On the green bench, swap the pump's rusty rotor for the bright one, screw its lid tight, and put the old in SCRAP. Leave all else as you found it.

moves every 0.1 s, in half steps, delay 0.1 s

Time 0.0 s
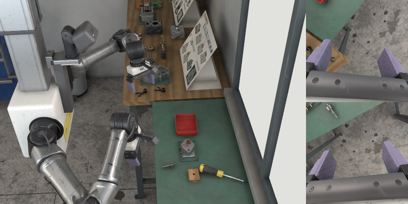C538 R470769511523596513477519405094e434760436 L472763610511598486418501442094e448748690

hold
R500496500 L500496500
R500484500e500484500 L500484500e500484500
R500468500e500468500 L500468500e500468500
R500454500e500456500 L502454500e500456500
R500448500e502454502 L502448500e500452500
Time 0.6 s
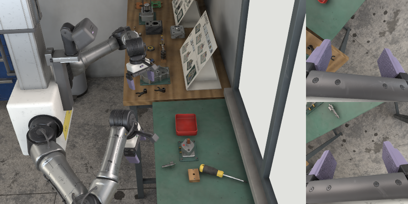C538 R470765511523596513477519405094e434757436 L472759610511598486418501442094e448744690

R500448500e502452502 L500448500e500452500
R500454500e500454500 L498454500e500456500
R500460500e500458500 L500460500e500460500
R500464500e500462500 L500464500e500462500
R500462500e500462500 L500462500e500462500
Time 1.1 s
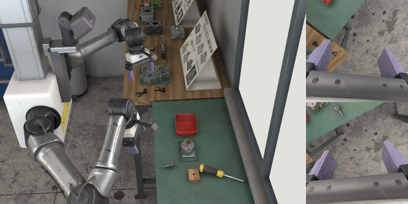C538 R469752511523596513477519405094e434743436 L472746610511598486418501442094e449731690

R500460500e500462500 L500460500e500460500
R500460500e500460500 L500458500e500460500
R502464500e500462500 L500464500e500462500
R500470500e496464498 L500470500e500466502
R500482500e496476498 L500484500e498474502
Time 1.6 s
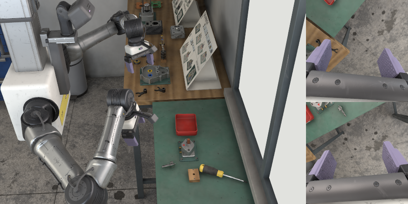C538 R470743511523596513477519405094e434735436 L472737610511598486418501442094e449723690

Le498488502
hold
hold
hold
L500498500
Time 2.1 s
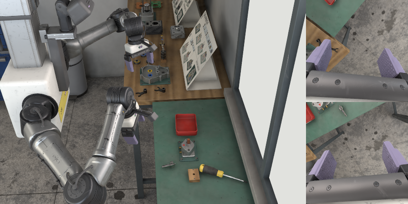C538 R470741511523596513477519405094e434732436 L472736610511598486418501442094e448720690

B500494504
B500481514
B500465526
B499451535
B498444540
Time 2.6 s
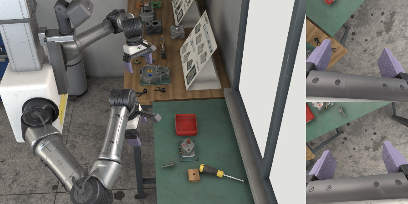C538 R474741506522596515483519403094e443732428 L470735604512598486422501437094e441719683

B496444541
R500500500 B495451537
B495463527
B497480515
hold
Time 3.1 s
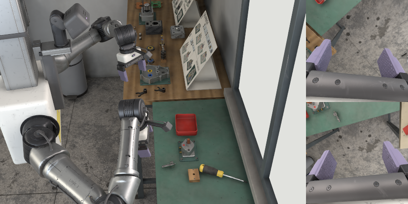C538 R479741495520597517494518402094e457732415 L464736592514598488430501429094e427719668

hold
hold
hold
hold
hold
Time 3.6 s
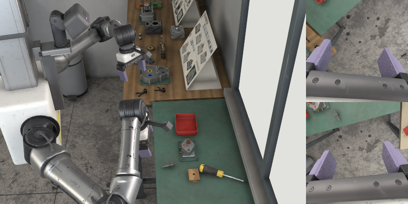C538 R479741496520596517494519402094e457732415 L464735593513598488430501429094e427719668

hold
R512510503498502498460 L502504500498500498460
R525520507496504496460 L506510499496500496460
R549538513495506493460 L512522497491498489460
R570554519493508489460 L516530498487498485500
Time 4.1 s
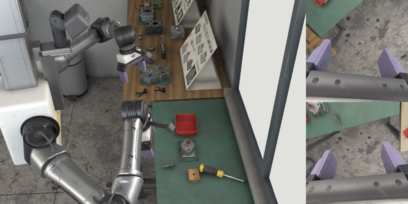C538 R484745497523596514492517402081e459734417 L466738592517597485430501428089e426722669

R584566523491510487460 L521538496484498480460
R588568525489512487460 L524542496482496478464
R588568523489512485467 L527546495480496478500
R590570523489512485500 L527548495480496478500
R590570523491510485500 L527546495480496478500
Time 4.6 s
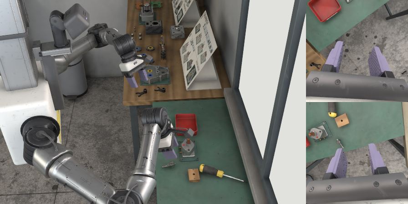C538 R504761502533594505485510402040e465741425 L471747591533590472432502426048e421730673

R590570525491510485500 L524546496480496478500
R590568525492512483500 L524544496480498478500
R590568525490512483500 L524546496480498476500
R590568523490510483500 L525544494480498476500
R590568523492510483500 L525544494480496478500
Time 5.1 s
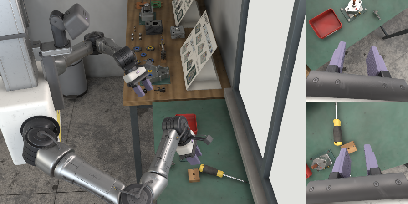C538 R530781509546588492475504403030e472750440 L478760590553574458435503424044e412745677

R590568523492510483500 L526544497480496478500
R590568525492512483500 L526544497480498478500
R590568525492512483500 L524544498480498478500
R590566525494510483500 L522542496480498478500
R586564523494510483500 L520540498482498480500
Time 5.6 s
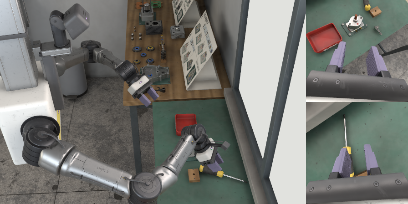C538 R550797514555581481467501406030e476756455 L484771589565556448437501422044e406755677

R578560522493508485500 L516534498484498484500
R560544518493506487500 L512524499489498489500
R539526512497504492500 L508514499493500493500
R520512504 L504506498496500496500
R508504501
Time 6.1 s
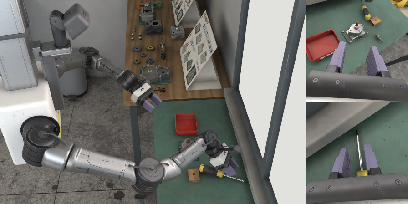C538 R566808519561575474462500408030e479760474 L488777589571542444438500422044e401764676

hold
hold
hold
hold
R503508494
R505520492
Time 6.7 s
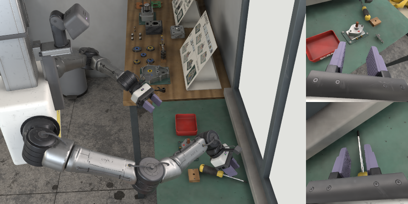C538 R566809519562575475462500408030e479761476 L488777589571542444438500422044e401764676

R509532491
R511534491
R509528493
R506518497
R504510500
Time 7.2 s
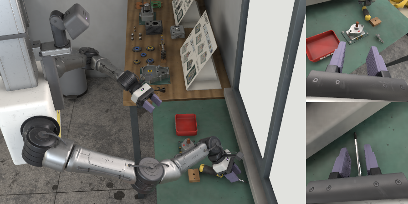C538 R568815517561575474461500408030e478763478 L488777589571542444438500422044e401764676

hold
hold
R500500498500500500470
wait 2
R500500500
hold
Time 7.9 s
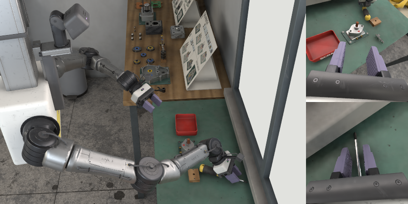C538 R569816516562575475462500408017e478763479 L488777589571542444438500422044e401764676

hold
hold
hold
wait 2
R498492502 L502498496498498504500
R495484506 L505496494493496507500
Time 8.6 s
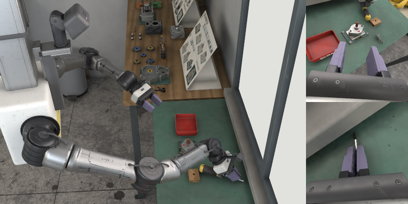C538 R569816517562575475462500408005e478763479 L488777589571542444438500421044e401764676

R487472509 L509492489487490513500
R475464514 L514488483482486518500
R460454520504502502500e503482466 L514486477480482522500
R451446525510504505500e504480464 L514484477477482524500
R448430535517508508500e505478470 L514486477477482524500
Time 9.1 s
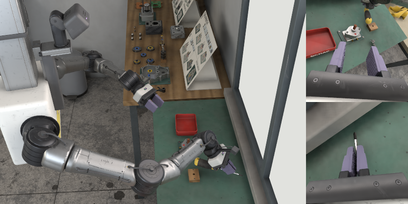C538 R562808520561575475461502408005e478761474 L490775585571545446449480416044e406767673

R450418541525510511500e506476479 L516484480477480524500
R451414545529512515500 L516484478478480522500
R453422546530514517500 L516484478478480522500
R453438549530516517500 L516486478477480524500
R453458549530516517500 L516484480478480522500
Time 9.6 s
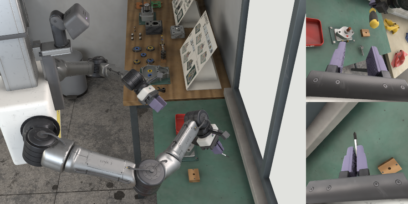C538 R550788531551585488451517415005e480755469 L494771579570549448470454416044e413771666

R453478550528514519500 L516484480478478522500
R453494548528514521500 L514484477478478522500
R455508544526516519500 L514486477478478522500
R458514540522514518500 L516486480480478522500
R469516531517510514500 L516484480480478522500
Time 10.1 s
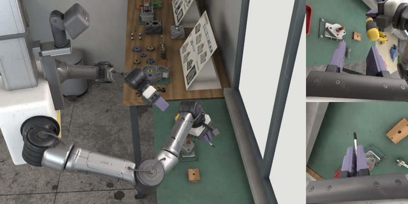C538 R537785543534594505435528429005e479759473 L499767573570554452500433425044e423775655

R482510520511506509500 L514484477478478520500
R491506509 L514484477478480520500
L514488479480480518500
L511490487487484513500
L507494493491490507500
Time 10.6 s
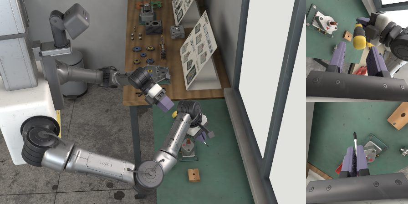C538 R534787546531595509432528432005e478761474 L502763568569557455523424439044e428777648

L502496496496496504500
hold
hold
L509508493
L520516486
L533528475500498500500
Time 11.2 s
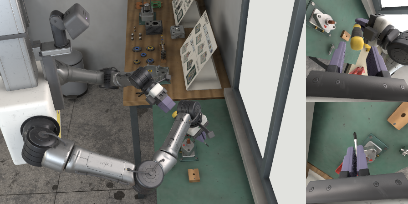C538 R534787546531595509432528432005e478761474 L503763567569557455526423442044e430777646

L541534470
L541534470
L535530475
L526522485
L517514490
